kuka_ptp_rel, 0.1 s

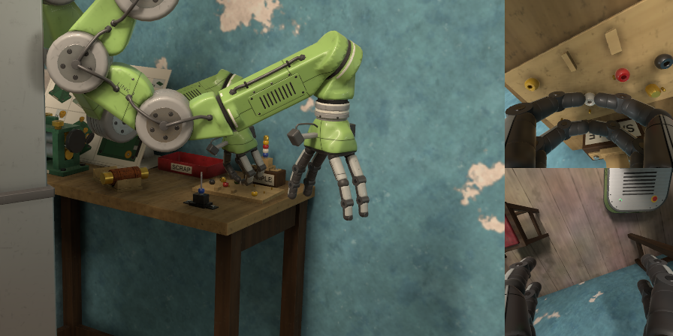R joints 33 -41 84 75 106 164 -17, 347 -370 981, 0 0 -100, 0 100 0, 126, tips 18 -74 147, 18 74 147, -18 74 147, -18 -74 147. L joints 1 18 4 84 147 107 53, 605 204 847, 29 -1 -96, 3 100 0, 9, tips 18 13 131, 18 -12 131, -18 -6 131, -18 6 131. Torso joints 760. Base. Camera -628 -1428 1395, 59 77 -24, 80 -60 3

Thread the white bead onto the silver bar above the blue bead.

L: PTP_REL {A1 -0.44, A2 -1.64, A3 1.81, A4 2.79, A5 -2.73, A6 4.26, A7 -0.60}
L: GRIP(0.0)
